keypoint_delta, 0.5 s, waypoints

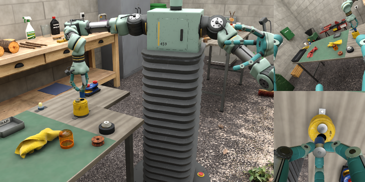R -297 513 1298, 0 100 0, -53 0 85, 20, tips 0 -17 146, 15 9 146, -16 9 147. L 348 220 955, -100 7 5, 5 6 100, 142, tips 0 82 147, 71 -41 147, -71 -41 147. Base. Camera 661, -1 38 93, 100 2 0

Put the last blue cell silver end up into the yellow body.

R494509502493500512511500489t500513494i484490491m516490491 L500500500 B500500500
